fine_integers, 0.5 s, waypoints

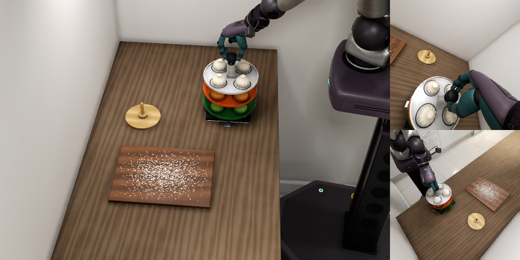R 469 51 225, 1 0 -100, 97 -23 1, 28, tips 15 25 124, 23 68 125, 6 67 126, -10 42 56, -22 42 51. Base. Camera 235 1464 1309, 17 -69 -71, -97 -24 0
46869,5090,22458,24550,19520,57,2784,1531,2514,12420,2341,6846,12544,613,6750,12557,-994,4219,5602,-2181,4208,5089,0,0,0

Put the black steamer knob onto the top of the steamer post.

46814,5074,21795,24520,19531,72,1301,1641,3782,12131,2244,6160,12374,607,6069,12349,-1042,4172,5664,-2137,4187,5129,-14,22,-1
